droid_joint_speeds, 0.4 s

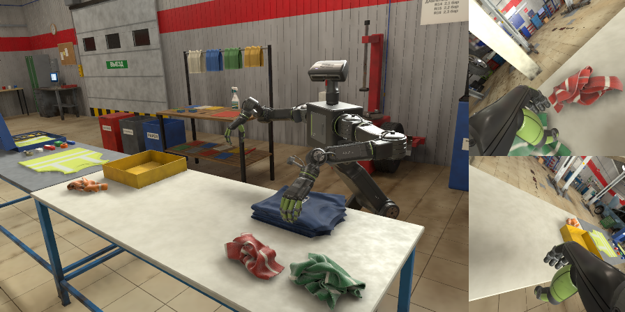R joints 76 58 -56 120 62 -92 54, 477 -237 247, 1 -1 -100, 100 0 1, 50, tips 15 14 124, 21 79 125, 4 80 125, -13 80 122, -28 82 109. L joints 91 87 -93 96 62 -55 45, 482 551 161, 7 4 -100, -89 -45 -8, 45, tips 15 -17 125, 21 -77 125, 4 -77 125, -12 -78 121, -27 -79 109. Torso joints 404. Base. Camera 918 1588 729, -22 -93 -29, -97 25 -6

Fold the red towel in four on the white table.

[-0.02, 0.00, 0.02, 0.01, -0.01, 0.00, 0.00, 0.48, 0.000, 0.000, 0.000, 0.000, 0.000, 0.000, 0.000, 0.000, 0.000, 0.000, 0.000, 0.000, 0.000, 0.000, 0.000, -0.02, -0.35, -0.32, -0.61, -0.03, 0.33, 0.16, 0.53, 0.000, 0.000, 0.000, 0.000, 0.000, 0.000, 0.000, 0.000, 0.000, 0.000, 0.000, 0.000, 0.000, 0.000, 0.000, 0.003, 0.000, 0.000, 0.000]
